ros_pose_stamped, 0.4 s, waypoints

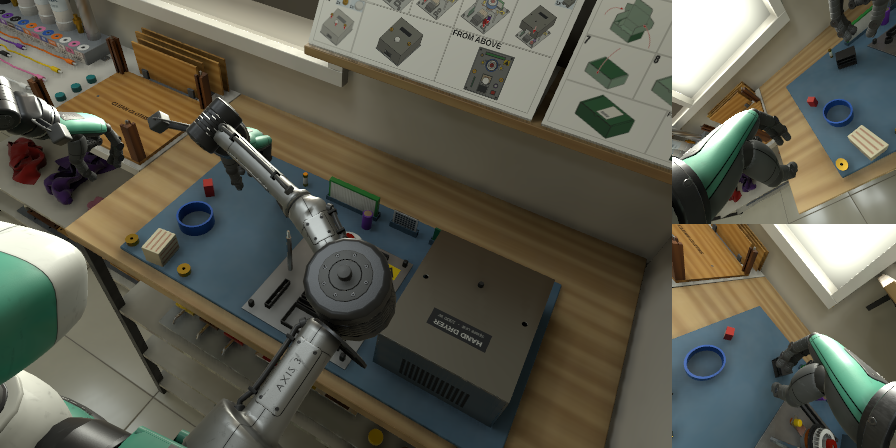R 606 22 169, 0 -1 -100, 98 19 -1, 23, tips 15 27 125, 24 66 125, 6 66 125, -10 40 66, -22 39 60. L 517 269 170, 0 -1 -100, -99 16 0, 34, tips 15 -22 124, 24 -71 125, 6 -72 126, -10 -40 66, -22 -39 59. Base. Camera 33 -382 811, 62 23 -75, 39 -92 4
right_pose: {position: {x: 0.6061, y: 0.0217, z: 0.1690}, orientation: {x: 0.637, y: 0.771, z: -0.004, w: 0.000}}
right_gripper: {position: 0.0234}
right_thumb: {thumb_x: 0.0151, thumb_y: 0.0274, thumb_z: 0.1247}
right_index: {index_x: 0.0239, index_y: 0.0659, index_z: 0.1254}
right_middle: {middle_x: 0.0058, middle_y: 0.0657, middle_z: 0.1253}
right_ring: {ring_x: -0.0097, ring_y: 0.0404, ring_z: 0.0657}
right_little: {little_x: -0.0216, little_y: 0.0390, little_z: 0.0596}
left_pose: {position: {x: 0.5169, y: 0.2686, z: 0.1705}, orientation: {x: 0.646, y: -0.763, z: 0.001, w: 0.004}}
left_gripper: {position: 0.0343}
left_thumb: {thumb_x: 0.0150, thumb_y: -0.0220, thumb_z: 0.1240}
left_index: {index_x: 0.0240, index_y: -0.0709, index_z: 0.1252}
left_middle: {middle_x: 0.0064, middle_y: -0.0716, middle_z: 0.1256}
left_ring: {ring_x: -0.0098, ring_y: -0.0402, ring_z: 0.0659}
left_little: {little_x: -0.0217, little_y: -0.0387, little_z: 0.0594}
base: {forward: 0.0000, left: 0.0000, turn_left: 0.000}

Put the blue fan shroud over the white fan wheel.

right_pose: {position: {x: 0.6073, y: 0.0212, z: 0.1685}, orientation: {x: 0.637, y: 0.771, z: -0.003, w: -0.001}}
right_thumb: {thumb_x: 0.0152, thumb_y: 0.0273, thumb_z: 0.1248}
right_index: {index_x: 0.0238, index_y: 0.0660, index_z: 0.1254}
right_middle: {middle_x: 0.0058, middle_y: 0.0653, middle_z: 0.1253}
right_ring: {ring_x: -0.0097, ring_y: 0.0405, ring_z: 0.0655}
right_little: {little_x: -0.0214, little_y: 0.0390, little_z: 0.0597}
left_pose: {position: {x: 0.5182, y: 0.2683, z: 0.1698}, orientation: {x: 0.646, y: -0.763, z: 0.000, w: 0.004}}
left_thumb: {thumb_x: 0.0152, thumb_y: -0.0216, thumb_z: 0.1245}
left_middle: {middle_x: 0.0064, middle_y: -0.0717, middle_z: 0.1256}
left_ring: {ring_x: -0.0099, ring_y: -0.0402, ring_z: 0.0652}
left_little: {little_x: -0.0215, little_y: -0.0387, little_z: 0.0595}
base: {forward: -0.0044, left: -0.0022, turn_left: 0.047}
